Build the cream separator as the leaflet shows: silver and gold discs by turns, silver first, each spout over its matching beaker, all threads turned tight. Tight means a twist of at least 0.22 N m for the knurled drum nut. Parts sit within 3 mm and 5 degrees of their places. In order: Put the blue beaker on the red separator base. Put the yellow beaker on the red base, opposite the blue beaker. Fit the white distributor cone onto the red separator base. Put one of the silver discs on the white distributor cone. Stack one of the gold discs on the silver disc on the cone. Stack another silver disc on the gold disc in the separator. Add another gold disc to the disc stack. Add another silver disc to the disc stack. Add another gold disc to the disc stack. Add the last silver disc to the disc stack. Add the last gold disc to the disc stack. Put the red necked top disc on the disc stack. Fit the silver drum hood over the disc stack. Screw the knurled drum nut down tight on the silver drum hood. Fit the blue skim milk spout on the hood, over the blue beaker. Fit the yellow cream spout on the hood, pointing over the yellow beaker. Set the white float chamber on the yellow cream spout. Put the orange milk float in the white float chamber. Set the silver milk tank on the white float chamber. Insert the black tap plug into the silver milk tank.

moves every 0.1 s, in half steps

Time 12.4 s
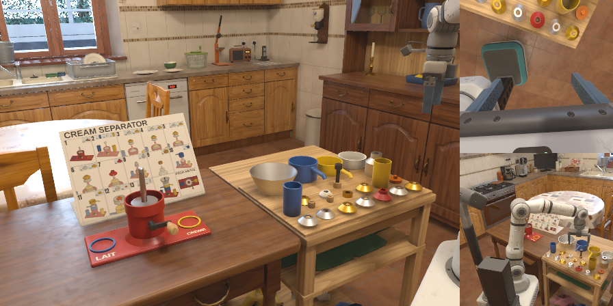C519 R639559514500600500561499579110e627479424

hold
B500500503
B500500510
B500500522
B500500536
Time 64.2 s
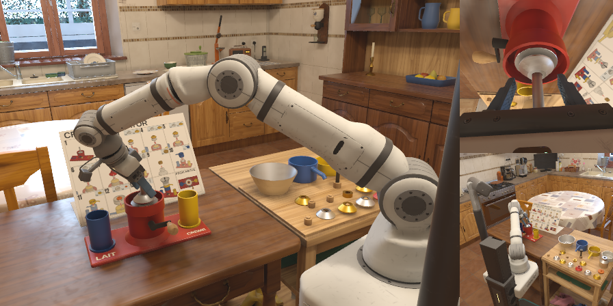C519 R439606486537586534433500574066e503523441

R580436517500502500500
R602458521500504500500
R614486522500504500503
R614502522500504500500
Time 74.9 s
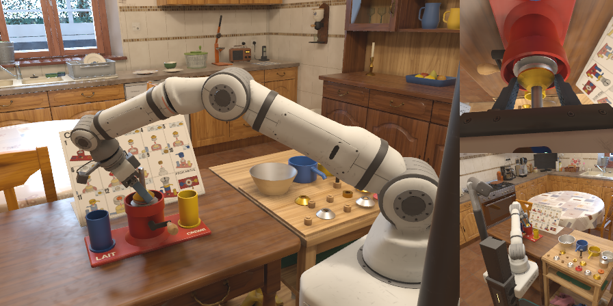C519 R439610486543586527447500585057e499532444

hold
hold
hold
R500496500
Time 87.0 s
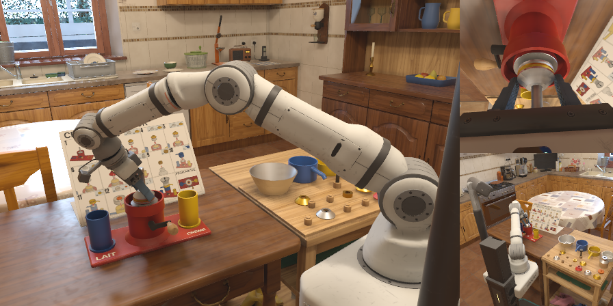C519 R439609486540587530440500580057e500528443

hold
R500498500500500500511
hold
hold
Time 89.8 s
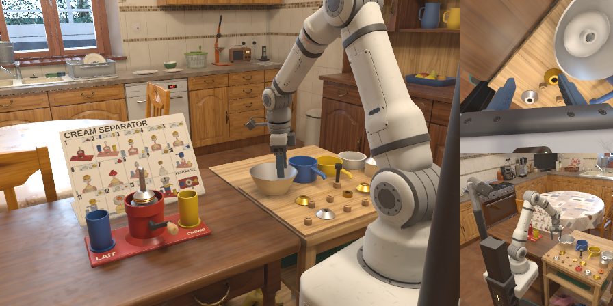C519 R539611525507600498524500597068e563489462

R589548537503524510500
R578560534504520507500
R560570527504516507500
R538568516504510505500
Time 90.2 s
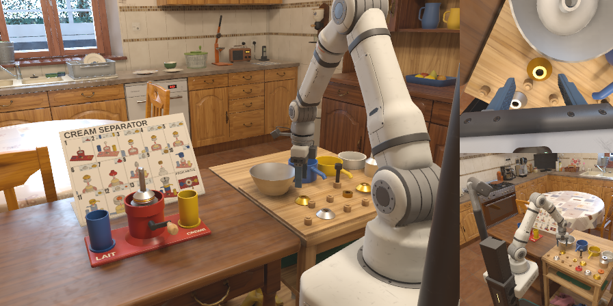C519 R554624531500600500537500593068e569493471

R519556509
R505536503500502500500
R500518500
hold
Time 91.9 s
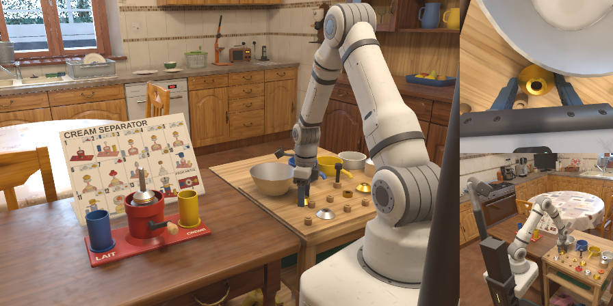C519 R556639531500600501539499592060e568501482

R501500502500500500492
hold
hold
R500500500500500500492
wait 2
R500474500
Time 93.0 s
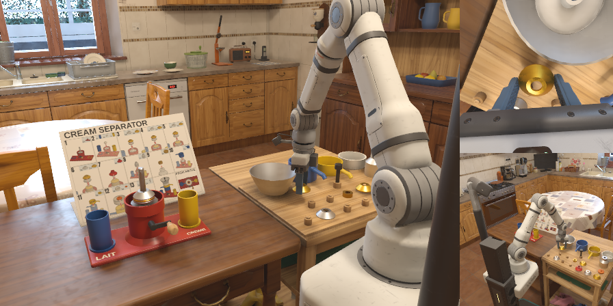C519 R552625530500600501539499592056e568494473

R420436469
R406452462
R402458461
R401462459
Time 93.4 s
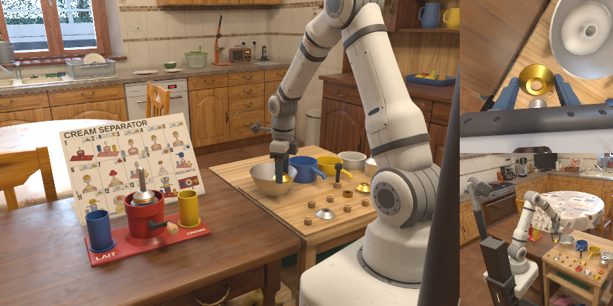C519 R537615524501600501539499592056e563490463

R401464459
R399466460
R400466462
R402466461
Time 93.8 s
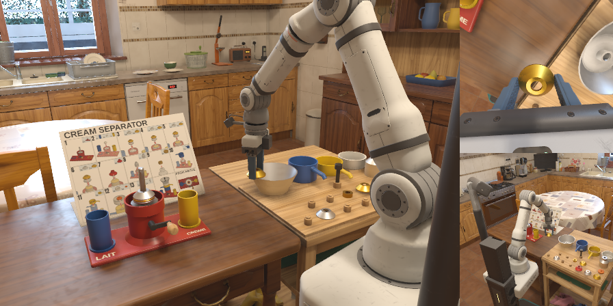C519 R514607515501600501539499592056e556489456

R401466459
R399466460
R399466460
R399466460
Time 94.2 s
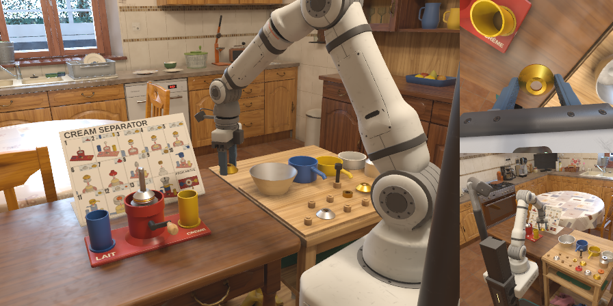C519 R493600507501600501539499592056e549490452

R401464459
R402466461
R402466461
R399466460
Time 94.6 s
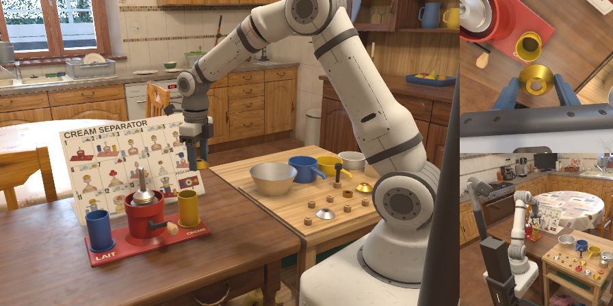C519 R472593499500600501539499592056e540493450

R399464460
R399466460
R402466461
R406472462500498500500
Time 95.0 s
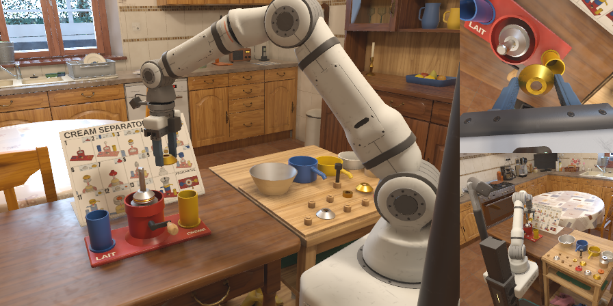C519 R451585490500600500539499592056e530498448

R415482466
R439504476500500500500
R465520487
R486518496
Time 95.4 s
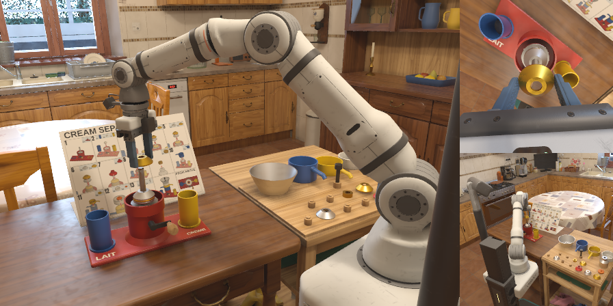C519 R438585485501600501538499592056e521505447

R496506499
hold
hold
hold
R501506502
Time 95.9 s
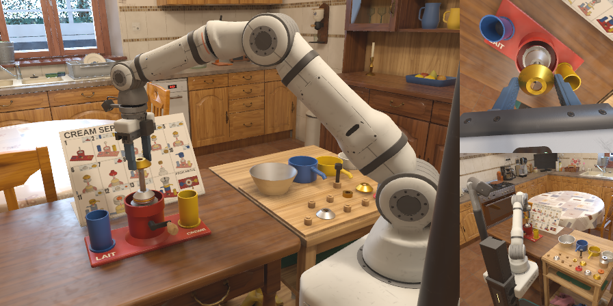C519 R437586485501600500538499592056e520506447

R499514502
R499520502
R501520502
R502516499
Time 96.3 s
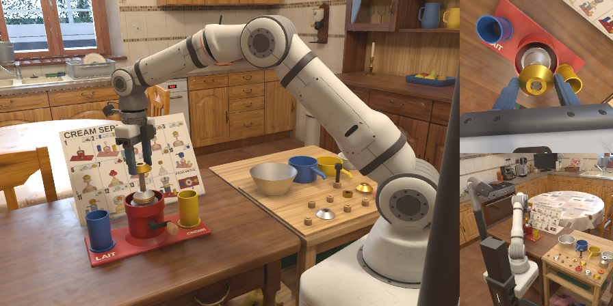C519 R437590486501600500538499592056e519507448

R502514499
R500516500
R500518500
R500524500
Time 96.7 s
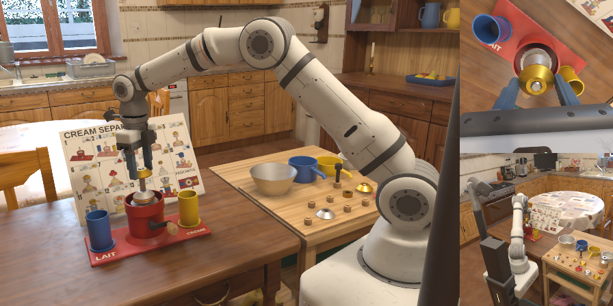C519 R437594486501600500538499592056e519508448

R500534500
R500546500
R500552500
R500546500
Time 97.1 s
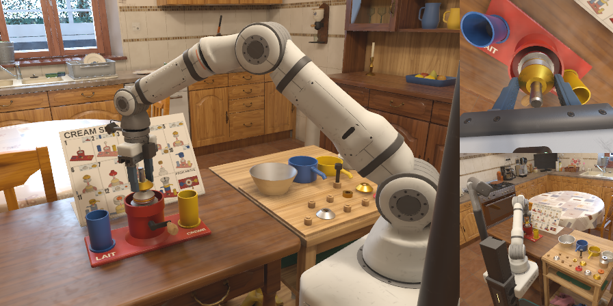C519 R437603486501600500538499592056e517510449

R500536500
R500522500
R500512500
R500504500
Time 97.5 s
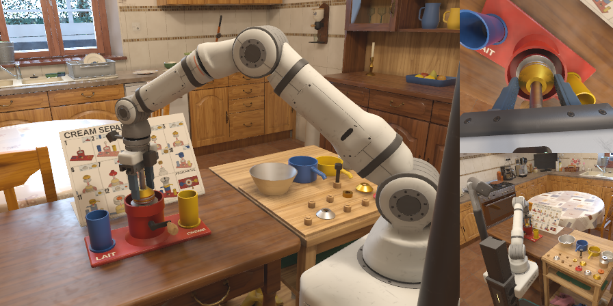C519 R437608486501600500538499592056e515512450

hold
hold
R500500500500500500510
hold
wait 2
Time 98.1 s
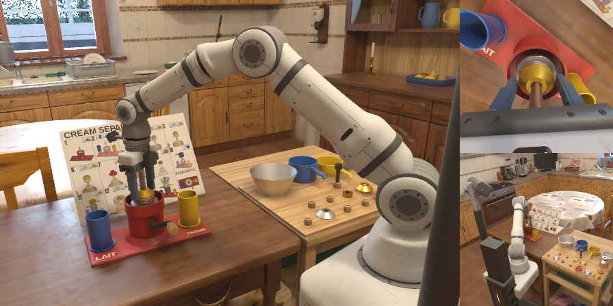C519 R437608486501600500538499592063e515512450

R502494499
R509474502
R522454504
R556458515500498500500
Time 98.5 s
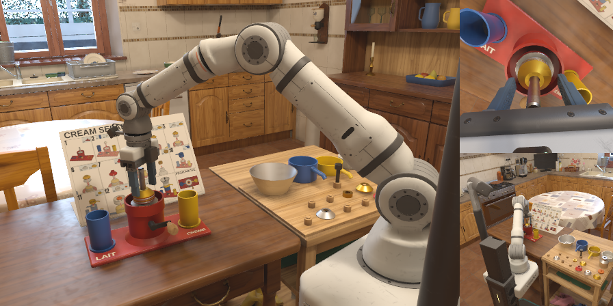C519 R439603486501600501538499592066e517509449

R593480526
R611500531500498500500
R615510532500498500500
R613514530500496500500
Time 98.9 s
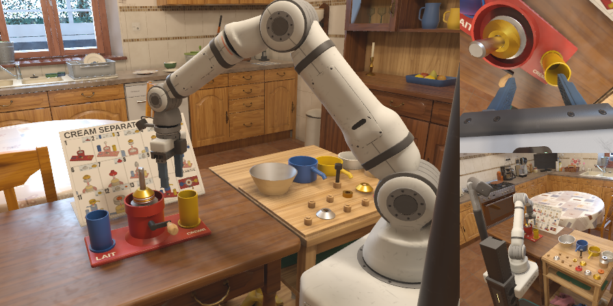C519 R460602492500600501537499593066e531498450

R613514532
R613514532
R613516532499498498500
R611516531499496498500
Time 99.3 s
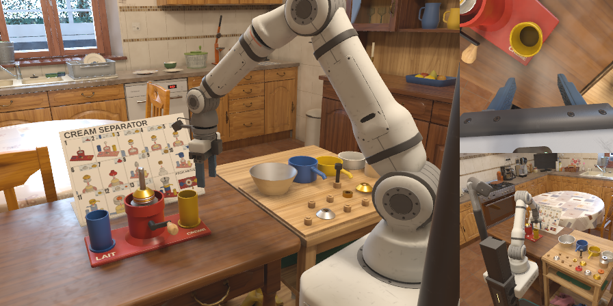C519 R483605498500600500535500594066e543492451

R611514531
R613514530500498500500
R613514532500498500500
R611516533500496500500
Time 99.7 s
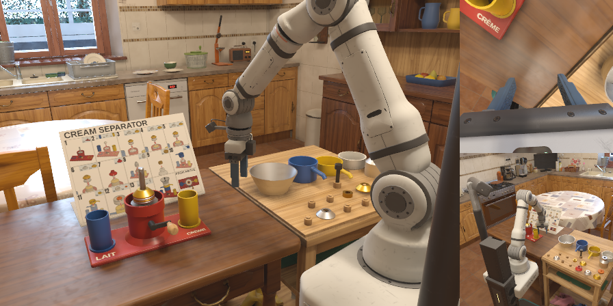C519 R506608505500600500533500594066e554488452

R611516533
R611514531
R613514530499498498500
R611514533501496498500
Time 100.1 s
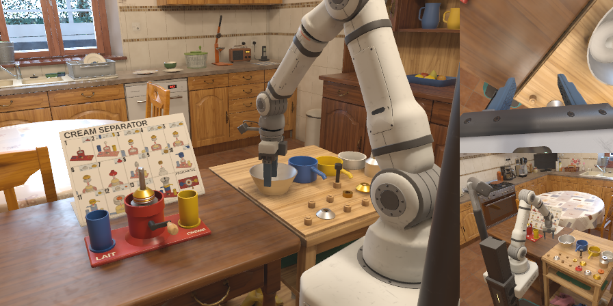C519 R529611511500600500531500595066e563486455

R611516533
R611514533500498500500
R611514533500498500500
R613516532500496500500
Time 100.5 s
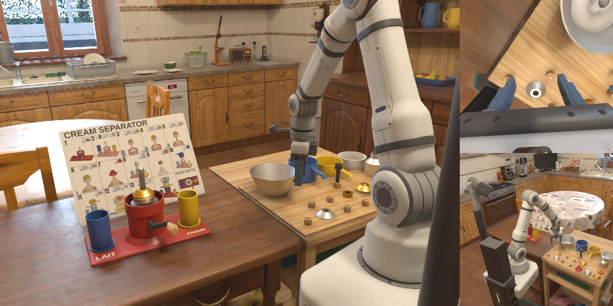C519 R553614518499600500529500596066e572486458

R613516532
R611516533499498498500
R611514533501498498500
R611516533501496498500
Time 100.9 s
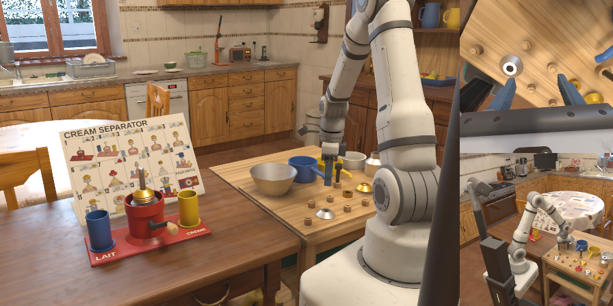C519 R576618524499600500528501596066e581488464

R612514535
R612514535500498500500
R612514535500498500500
R614516534499496498500
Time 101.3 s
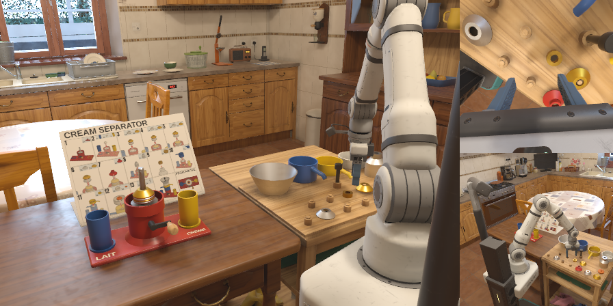C519 R599621531499600500526501597066e591491470

R614516534
R611516533501498498500
R611514533502498499500
R604514531500496500500
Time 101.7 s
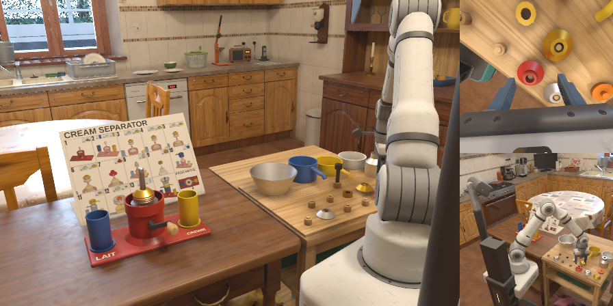C519 R622624537500600500524500597066e603497476

R596516529
R568520520
R541524511
R516518506
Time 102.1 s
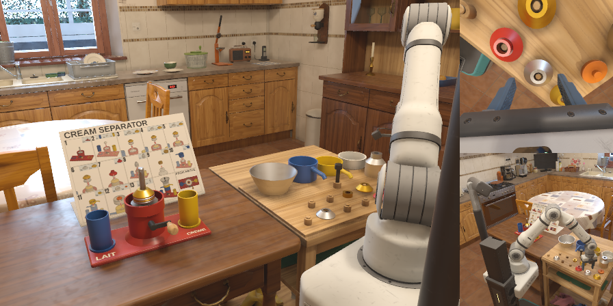C519 R637628541500600499522501597066e611503481

hold
hold
hold
hold
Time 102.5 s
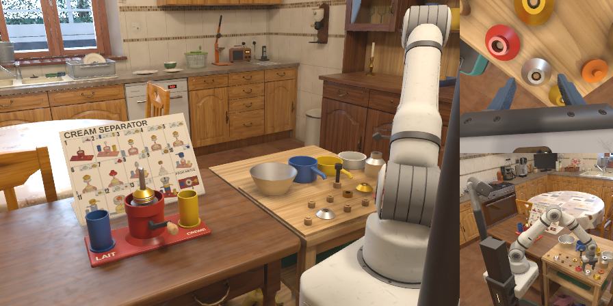C519 R638629542500600500522500597066e611504482

R500522500
R499542498502498499500
R499548498
R500534500
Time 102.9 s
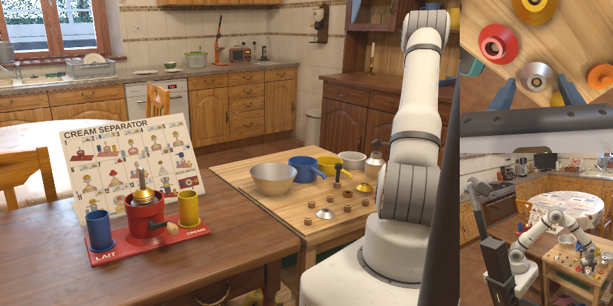C519 R638636542500600500521500598066e613507485

R500518500
hold
hold
R500498500500500500492
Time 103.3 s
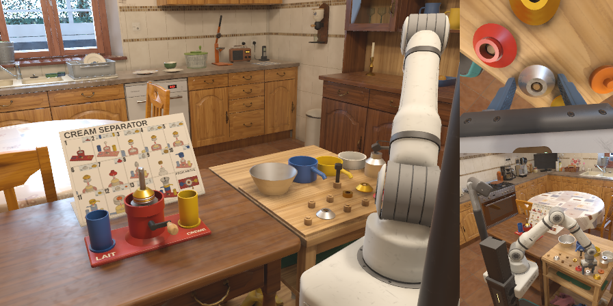C519 R638638542500600500521500598066e613508486

hold
hold
R500500500500500500492
hold
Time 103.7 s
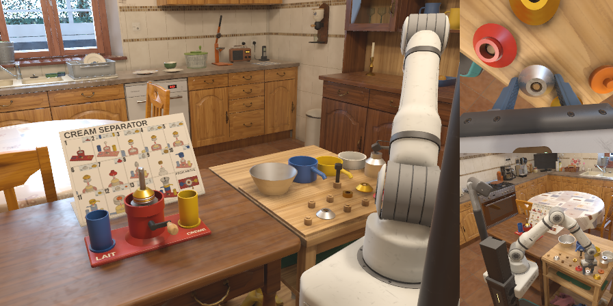C519 R638638542500600500521500598056e613508486

hold
hold
R500500500500500500492
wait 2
R498472501
R491446496
R461434488
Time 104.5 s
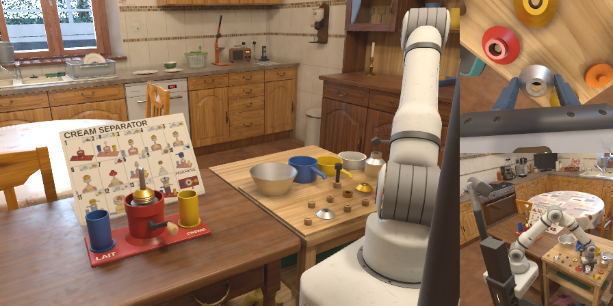C519 R636631541500600501521499598056e612505483

R428442479
R403456473
R395468467
R393476468
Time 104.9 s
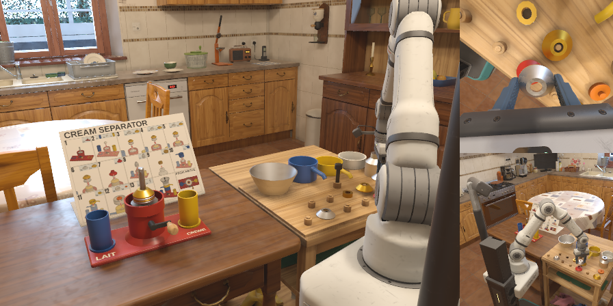C519 R617622536501600500521499598056e601496475

R393476468
R393476468
R393478468
R393478468
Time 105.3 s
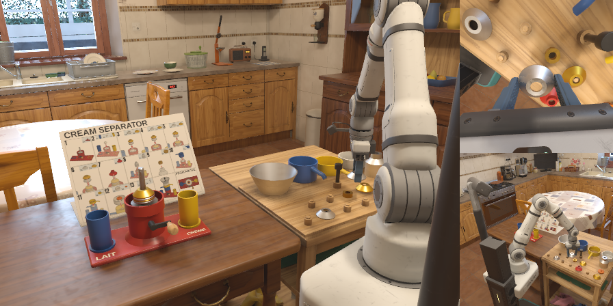C519 R595618529501600501521499598056e590490468

R393478468
R393476468
R394476470
R392478470
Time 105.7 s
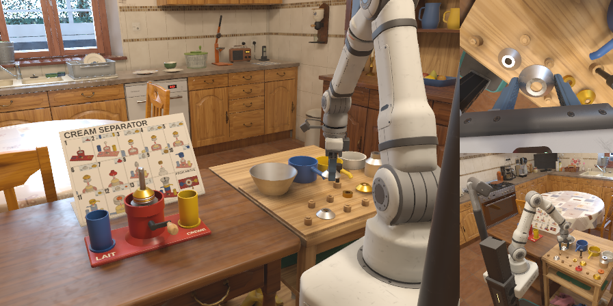C519 R572613523500600501521499598056e581486460

R392478470
R394478470
R394476470
R394476470
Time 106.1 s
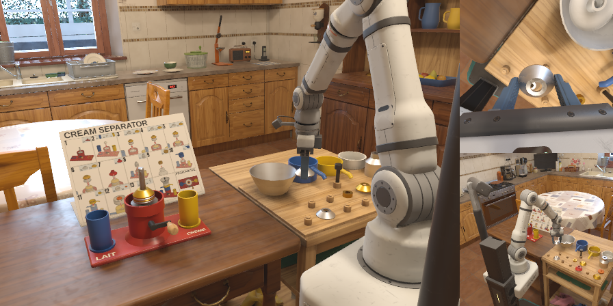C519 R550608517500600501521499598056e573484454

R391476468
R392476470
R392476470
R392478470
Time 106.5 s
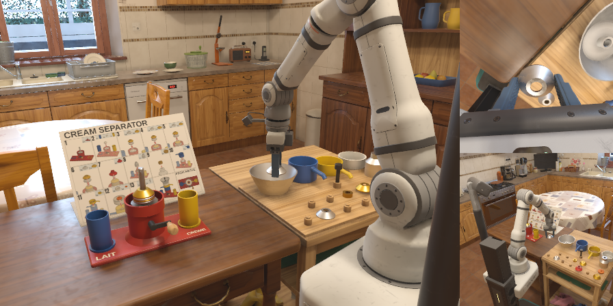C519 R528604510500600501521499598056e566484450

R392478470
R392478470
R392476470
R392476470
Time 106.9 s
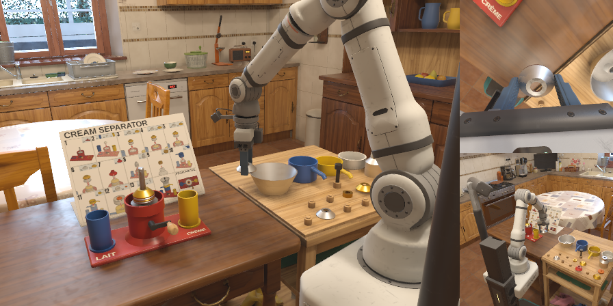C519 R506599504500600501521499598056e558485448

R392476470
R394478470
R394478470
R394478470
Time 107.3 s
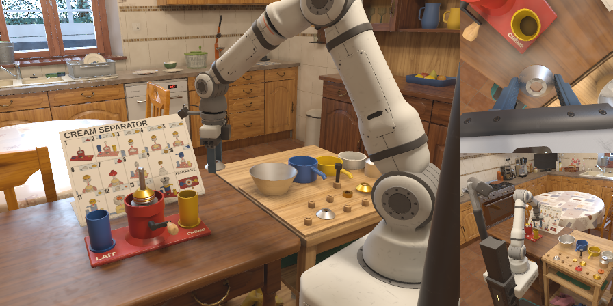C519 R483594498500600500521500598056e548488448

R394476470500500500500
R394476470
R393476468
R391478468
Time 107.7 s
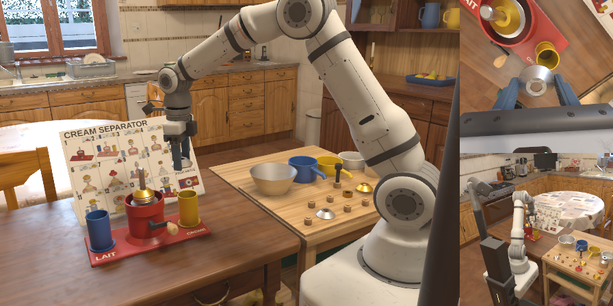C519 R461589492500600500522499598056e537494447

R394478470
R401480472
R409482474
R432494480
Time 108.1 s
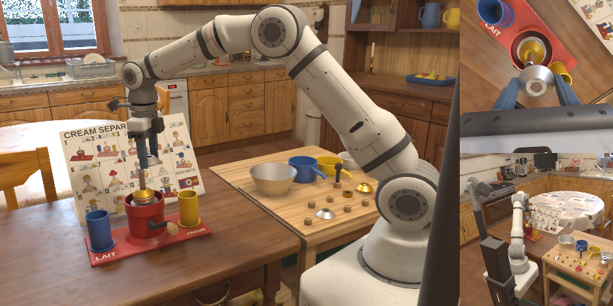C519 R443586487500600500522500598056e524502447

R457508487
R482510495
hold
hold
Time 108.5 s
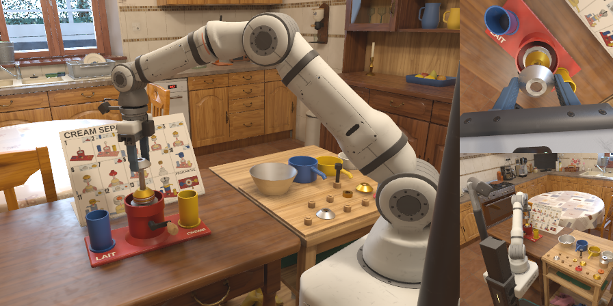C519 R438587485500600500522500598056e520506447

hold
hold
R499506502
R499512504
R499518502
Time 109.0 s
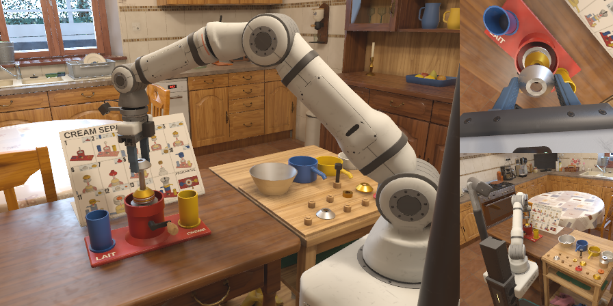C519 R437588485500600500522500598056e520506448

R500520500
R500518500
R500516500
R500514500
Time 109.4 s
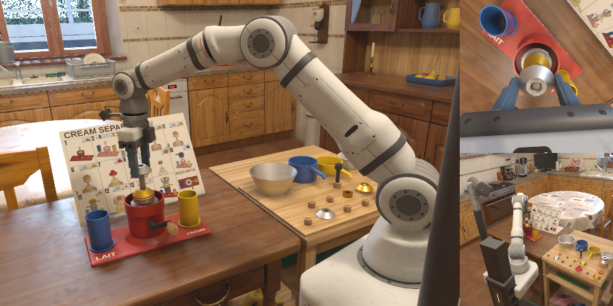C519 R437592486500600500522500598056e519507448

R500514500
R500522500
R500532500
R500542500
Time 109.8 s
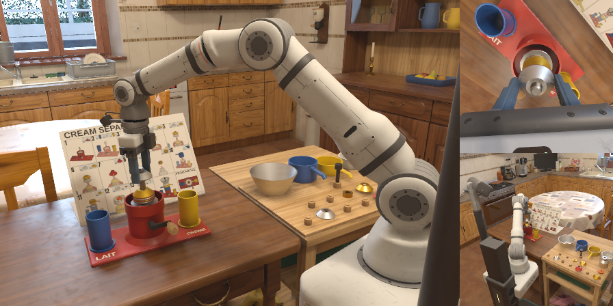C519 R437597486500600500522500598056e518508448

R500546500
R500542500
R500534500
R500520500
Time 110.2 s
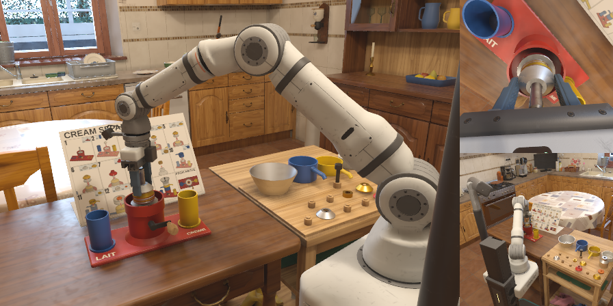C519 R437606486500600500522500598056e516511449

R500510500
hold
hold
R500502500500500500510
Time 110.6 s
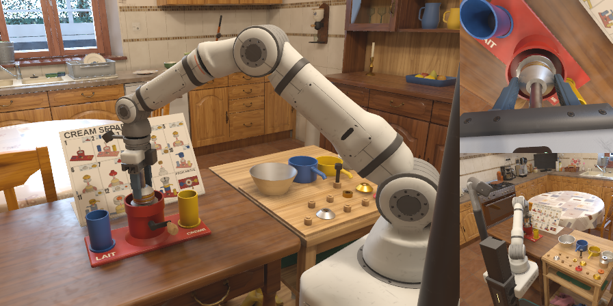C519 R437607486500600500522500598056e515511449

hold
hold
hold
R502494499
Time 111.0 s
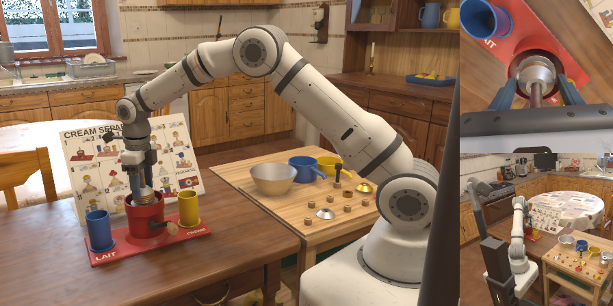C519 R437607486500600500522500598066e515511450

R507476502
R521458507
R553464518
R587486529
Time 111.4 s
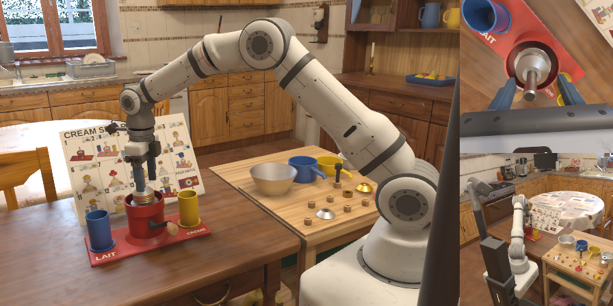C519 R442601487500600501522500598066e520507449

R605502539
R607506540500500500503
R607508538
R608510538
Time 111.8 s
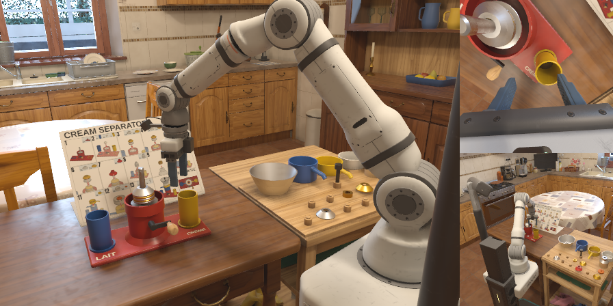C519 R464602495499600500522500598066e533498451

R609510540499500498500
R607508540
R605508539
R605508539
